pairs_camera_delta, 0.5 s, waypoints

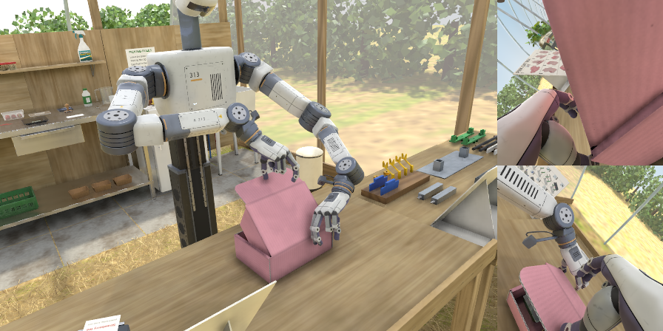R 94 32 1064, 17 90 40, 91 1 -42, 75, tips 15 1 124, 24 92 125, 7 92 125, -10 41 66, -21 39 60. L 234 216 1046, 5 100 -2, 80 -3 60, 68, tips 15 -5 124, 23 -88 126, 6 -88 125, -10 -40 66, -21 -39 60. Base. Camera 669, -7 -93 -36

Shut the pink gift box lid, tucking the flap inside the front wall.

R: position x=+0 y=+0 z=+0 grip=+1 thumb thumb_x=+0 thumb_y=+0 thumb_z=+1 index index_x=+0 index_y=+1 index_z=+0 middle middle_x=+0 middle_y=+0 middle_z=+0 ring ring_x=+0 ring_y=+0 ring_z=+0 little little_x=+0 little_y=+0 little_z=+0 | L: position x=-1 y=+11 z=+2 rotation rx=+0.0 ry=-0.2 rz=-0.1 grip=+1 thumb thumb_x=+0 thumb_y=+0 thumb_z=+0 index index_x=+0 index_y=+0 index_z=+0 middle middle_x=+0 middle_y=+0 middle_z=+0 ring ring_x=+0 ring_y=+0 ring_z=+0 little little_x=+0 little_y=+0 little_z=+0 | base forward=+0 left=+0 turn_left=+0.0
